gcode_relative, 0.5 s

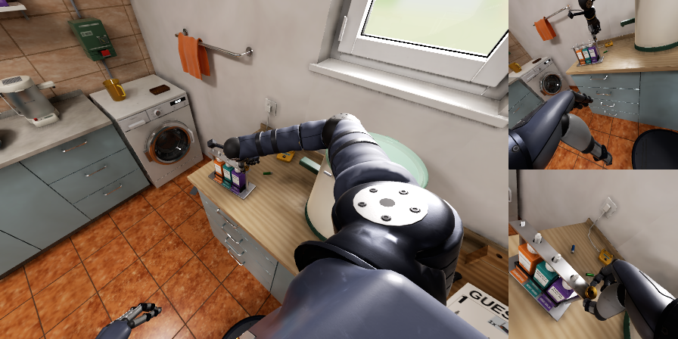R 543 -426 174, 0 0 -100, 38 -92 0, 14, tips 15 26 124, 15 67 125, 7 45 69, -10 42 62, -21 41 56. L 304 120 146, -18 -29 -94, -66 74 -10, 96, tips 15 12 123, 21 -106 124, 4 -106 125, -13 -107 122, -28 -104 102. Base. Head -44 47. Camera 108 -55 777, 49 -47 -73, -69 -72 0

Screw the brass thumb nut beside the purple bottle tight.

T1 G91 G1 X0.0 Y0.0 Z0.0 A0.0 B0.0 C0.0 S4.5
T1 M100 (thumb) -16.0 9.6 -0.2
T1 M100 (index) 14.9 -8.4 0.2
